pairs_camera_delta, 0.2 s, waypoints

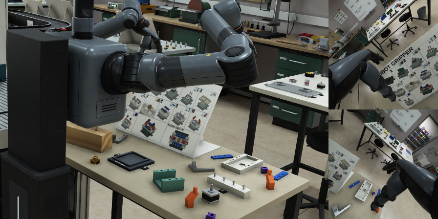R 248 -151 1741, -8 95 29, 69 -16 71, 96, tips 17 -13 122, 29 106 123, 6 107 125, -18 107 121. L -61 -217 2077, -8 95 29, -69 16 -70, 96, tips 17 13 122, 29 -106 123, 6 -107 125, -13 -40 67. Base. Camera 734, 8 -95 -29

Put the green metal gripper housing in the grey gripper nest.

R: position x=+1 y=+0 z=+1 | L: position x=+30 y=+8 z=-18 rotation rx=-1.2 ry=+6.7 rz=+1.7 thumb thumb_x=+0 thumb_y=+0 thumb_z=+0 ring ring_x=+0 ring_y=+0 ring_z=-1 | base forward=+0 left=+0 turn_left=+0.0
